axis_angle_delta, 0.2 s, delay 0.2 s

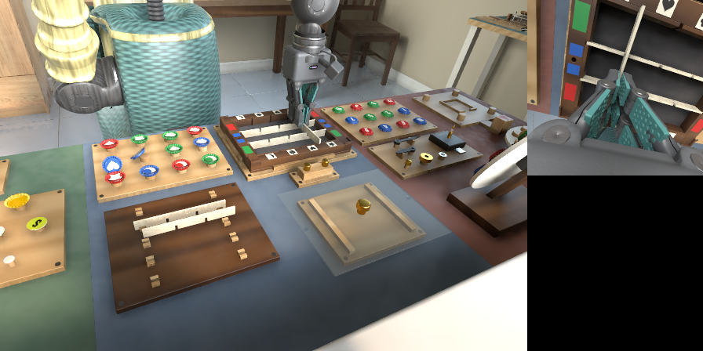R 485 213 41, 0 1 -100, 0 -100 -1, 2. Camera 1049 -156 381, -70 37 -61, 41 91 7

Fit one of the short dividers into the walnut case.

position: 0.1 0.1 -0.5; gripper: 0.0
